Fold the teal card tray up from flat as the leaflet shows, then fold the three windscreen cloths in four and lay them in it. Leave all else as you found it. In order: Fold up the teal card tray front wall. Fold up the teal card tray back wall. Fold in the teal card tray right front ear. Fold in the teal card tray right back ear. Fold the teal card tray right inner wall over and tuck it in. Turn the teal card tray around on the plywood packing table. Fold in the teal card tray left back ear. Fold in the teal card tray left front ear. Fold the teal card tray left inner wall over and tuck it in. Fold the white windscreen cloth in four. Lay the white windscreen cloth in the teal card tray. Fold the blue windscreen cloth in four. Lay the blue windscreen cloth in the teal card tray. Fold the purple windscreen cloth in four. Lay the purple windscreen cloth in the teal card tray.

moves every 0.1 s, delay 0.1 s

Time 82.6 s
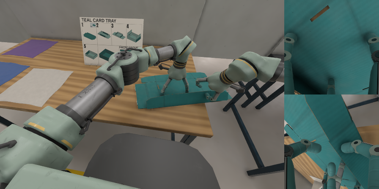C548 R585608353497589545416523450044t500470633i525515635m474515632e632541274 L546618368500600501493499600142t500581647i571458647m430458647e487557329 E510548

R501496477i500501499 Lm502498500
R501498477i500500499
R502500478i500500498 Lt500499500
R501501481 Lm501498500
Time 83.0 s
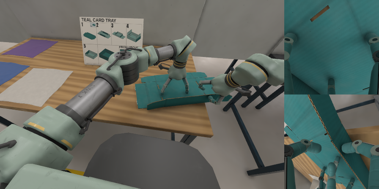C548 R585606346497589545416523450044t500470633i526515634m474515632e635540269 L546618368500600500493500600142t500581647i571459646m430459647e487557329 E510548

R501502486 Li489505504
R500501491
hold
hold
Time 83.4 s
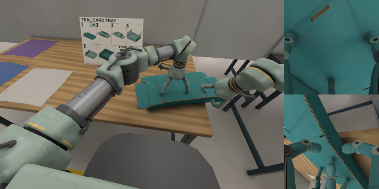C548 R585607342497589545416523450044t500470633i526516633m474515632e636541267 L546618368500600500493500600142t500582646i571459646m430459647e487557329 E510548

Lt500499500m501499500
Ri500499500 Lm500499500
Lt500500501
hold
Lt500499501
Li488504505
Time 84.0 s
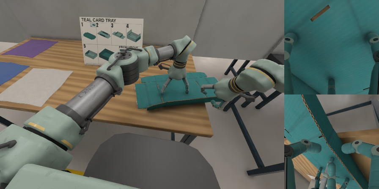C548 R585607341497589545416523450044t500470633i526515633m474515632e636541267 L546618368500600500493500600142t500582647i571459646m429459647e487557329 E510548

R500500501
hold
hold
hold
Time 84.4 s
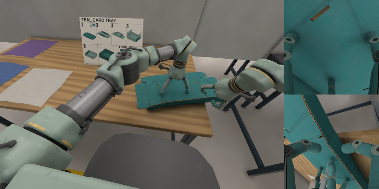C548 R586607342497589545416523450044t500470633i526515633m474515632e636541267 L546618368500600500493500600142t500582647i571459647m429459647e487557329 E510548

Li489504504
Lm500498500
Li489504503
R499498500 L500507497
R499495500 L501505497
R499491500 L501502497m500498500
R500485500 L501498497
R500480500 L500495497500498500500
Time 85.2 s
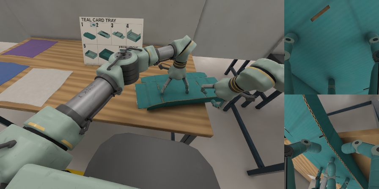C548 R585606342497589545416523450044t500470633i526515633m474515632e636540266 L546618367500600500493500600142t500582647i570460647m429459647e487557329 E510548

R500477500 L500494497500495499500
R499476500 L499494497500489499500i494502502
R498478500 L498495497501482499500i498501501m500501500
R498482500500501500500 L498497495501477500500t500501500i501499500m500502500
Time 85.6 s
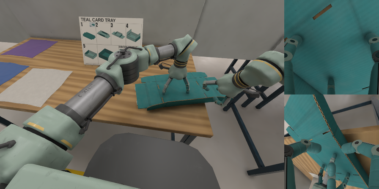C548 R581601339497589545416523450044t500470633i526515633m474515632e632539263 L542618364500600500488500599142t500581647i562462650m429457647e482558326 E510548

R498486501498503500500 L498498494500474500500i507497498
R500489501496506501500 L499499492500473500500i508497497
R501492501493510502500 L499498491500472500500
R502493501492512502500 L498498490500472500500i504499498
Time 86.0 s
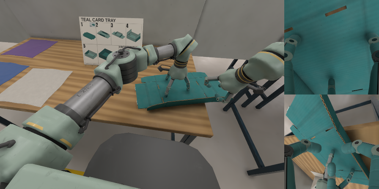C548 R581598340498590543415521452044t500470633i526515633m474515632e631536264 L542618363500600500462500593142t500582647i568460648m429459647e481559327 E510548

R502494500491514502500 L498498490500472500500
R504494500490515502500e490489513 L498498490500472499500
R504494500490515503500 L499498490500472499500e498508501
R506495500490515503500 L499499490500472500500e498510499
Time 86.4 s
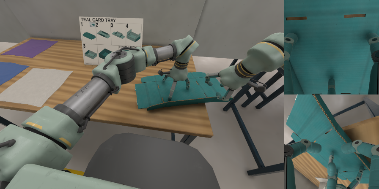C548 R583596340501594535408515463044t500470633i526515633m474515632e628533267 L542618360500600500437500578142t500582647i571459646m429459647e479560328 E510548

R506496500490515503500 L499499491500472500500
R507496500490515503500 L498499492500472500500
R507496500490515503500 L499498494500472500500
R507496500490515503500 L498500495500475500500
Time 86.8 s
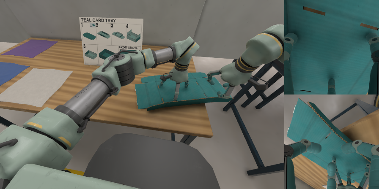C548 R585596340503597524403508477044t500470633i526515633m474515632e626532270 L542618358500600500417500556142t500582647i571459646m429459647e478563328 E510548

R507496500490515503500 L499501497500482500500
R506497501490515502500 L499504498500489500500
R505497501490514502500 L499506499
R504498501490514502500 L499507499
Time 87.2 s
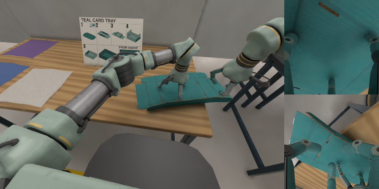C548 R587595340502599513400504491044t500470633i526515633m474515632e623531273 L542619357500600500408500539142t500582647i571459646m429459647e478564328 E510548

R504498501490514503500 L498506499
R502498501490515503500 L498505498500501500500
R502499502490516502500 L497505496500502500500t500499500
R500500503490516501500 L497505493500504500500
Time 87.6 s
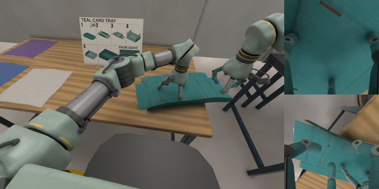C548 R589595340501600503400500506044t500470633i526515633m474515632e621530277 L542620357500600500408500538142t500583647i571459646m429459646e478565328 E510548

R500501503491516500500 L495505488500506500500
R499502504492516500500 L494505484500509500500
R499502504492516500500 L493505481500510500500t500498500
R499504504492516500500 L493505480500512500500i502501501m502500501
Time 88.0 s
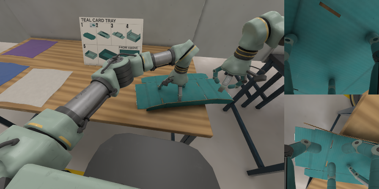C548 R589596341500600493403501523044t500470633i526515633m474515632e617531281 L542620355500600500410500543142t500583646i570458646m428459646e475565329 E510548

R499505504491516500500 L493505479500512500500i502502501
R500507504491516500500 L492505479500512500500i503502501
R499508505491516500500 L492505478500512500500i503503500
R500509506492516500500 L492505479501513500500t500499501m503500501
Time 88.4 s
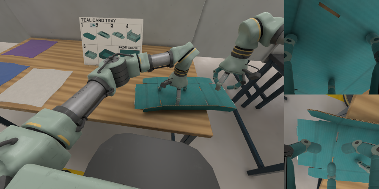C548 R589598342497599484408504539044t500470633i526515633m474515632e614532286 L540620349500600500415500553142t500582646i570457648m428458646e472566330 E510548

R499509506492516499500 L492505479501513500500i504503499
R499511506492516499500 L493505479501513500500i504503499m503501501
R498511506492516499500 L493505479500513500500i504503499
R498512506492516500500 L493505479500513500500
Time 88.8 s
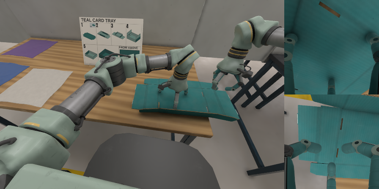C548 R589601344495597476415508553044t500470633i526515633m474515632e609535291 L539620344500600500422500562142t500582646i571459647m429459647e469566331 E510548

R498513507492516500500 L493505478500513500500t500498501i503503499
R498514507492516500500 L494505478501513500500i503502498
R497515507491516500500 L494505478501513500500i503502498
R497515507492516500500 L494505479500512500500
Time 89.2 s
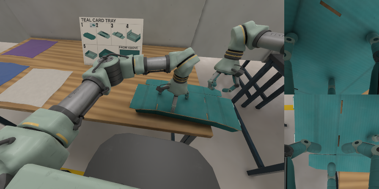C548 R589605346490595469425513565044t500470633i526515633m474515632e605539296 L537620338500600500430500571142t500583646i571460646m429459647e467566331 E510548

R497515507492515500500 L494505479500512500500t500497501i503501499
R497512506493514500500 L494505481500511500500t500496502
R497510504494511500500 L495505484500509500500
R497506503 L496505488500507500500
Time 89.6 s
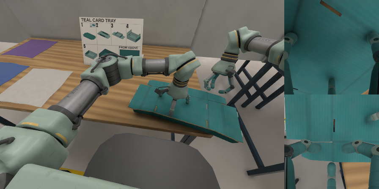C548 R588610348484592463436519575044t500470633i526515633m474515632e599544300 L536620333501600500438500578142t500583646i571460646m429460647e466566331 E510548

Li502500500m502499500
L498505495t500495501
Lm501499500
R499499498
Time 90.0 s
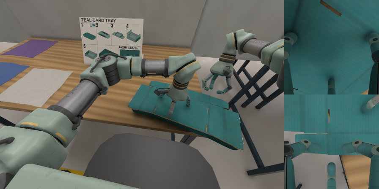C548 R588611349483591462440521577044t500470633i526515633m474515632e597546302 L536620332500600500441500581142t500583646i572460646m430459646e465566331 E510548

Li502500500
Lt500495502
Li501499500
hold
R498498496
Lt500495502m501500501
hold
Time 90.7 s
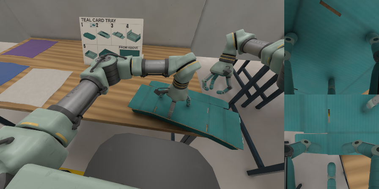C548 R592609351483591462440521577044t500470633i526515633m474515632e602544303 L540618334500600500441500581142t500582646i571460647m429459646e470564334 E510548

hold
R499499498500501500500 Lt500495502
Li501499500
hold
hold
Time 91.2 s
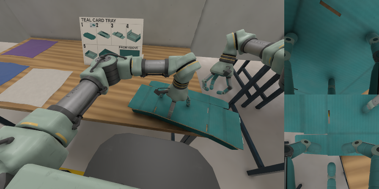C548 R592609351482591462440521577044t500470633i526515633m474515632e602544303 L540618334500600500441500581142t500582647i571460647m429459647e469564334 E510548

R499501498 L499506497t500495502i501498499
R499503498 L499507497
R499507498
R498511499500499500500 L499508497
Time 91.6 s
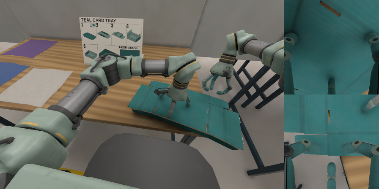C548 R592610351482591462440521578044t500470633i526515633m474515632e602544303 L540618334500600500441500581142t500582647i571459647m429459647e470564334 E510548

R498515499 L499509497
R498517499 Lm501499500
R498518499 L499510497
R498518498
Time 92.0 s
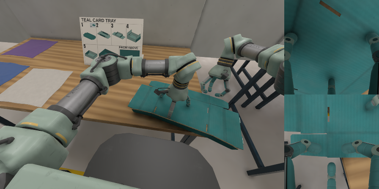C548 R592615351482591462440521577044t500470633i526515633m474515632e602548304 L540619334500600500441500581142t500582647i571459647m429459647e470564334 E510548

R498518498
R498516498
R499513497 Lm501500500
R499510498
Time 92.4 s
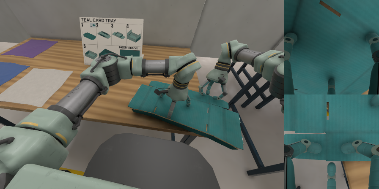C548 R591621351483591462440521577044t500470633i526515633m474515632e602551304 L540619334500600500441500581142t500582647i571459646m429459646e470564334 E510548

hold
hold
Li500498500
Lm501500501
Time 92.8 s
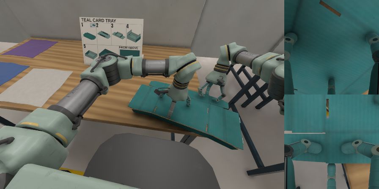C548 R591622351482591462440521577044t500470633i526515633m474515632e602552304 L540619334500600500441500581142t500582647i571459647m429459647e470564334 E510548

hold
Lt500494501i500497499
R499499498
R499499497
R498499496 L499509496i500498500m501501501
R497499494 Lt500495502
R496499493
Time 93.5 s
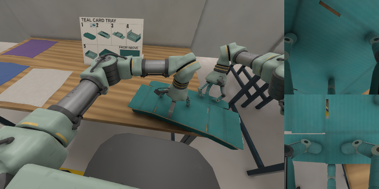C548 R591622350482591462440521577044t500470633i526515633m474515632e603552304 L540619334500600500441500581142t500582646i571459646m429458647e470564334 E510548

R496498491 Lt500495503
R496498490
R496496490 Lt500494503
R496495491
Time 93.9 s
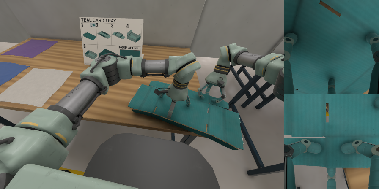C548 R590622348483591462440521577045t500470633i526515633m473515633e606551302 L540618334500600500442500581142t500582647i571459647m429459647e470564334 E510548

R496492492m502499500 Lm501501500
R496490493
R497488494
R497486495
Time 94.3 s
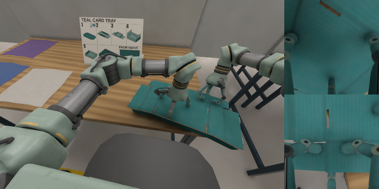C548 R590621346483591462440521577046t500470633i526515633m472516634e608549300 L540618334500600500442500581142t500582647i571459647m429459647e470564334 E510548

R496484495m504498498 Lt500495502
R495482495m506498497
R494481494 Lt500495501i499497500
R492481494m509497496
